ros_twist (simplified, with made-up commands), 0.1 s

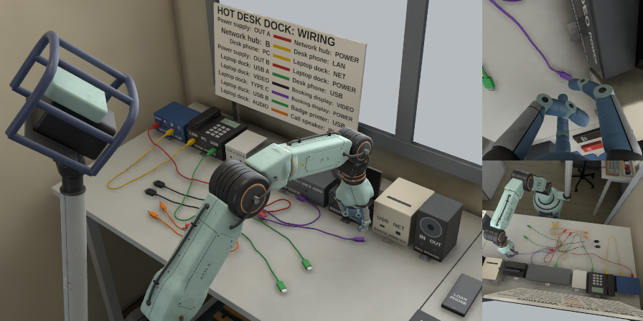R 595 -120 65, 4 -6 -100, 59 -80 7, 28, tips 0 29 102, 16 10 147, -16 10 146. Base. Camera -501 -759 1179, 59 56 -58, 65 -76 -7

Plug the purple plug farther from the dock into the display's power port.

twist: {linear: {x: 0.000, y: 0.000, z: -0.020}, angular: {x: 0.00, y: 0.00, z: 0.09}}
gripper: {position: 0.028}
thumb: {thumb_x: 0.000, thumb_y: 0.000, thumb_z: 0.000}
index: {index_x: 0.000, index_y: 0.000, index_z: 0.000}
middle: {middle_x: 0.000, middle_y: 0.000, middle_z: 0.000}
cmd_vel: {linear: {x: 0.000, y: 0.000}, angular: {z: 0.00}}
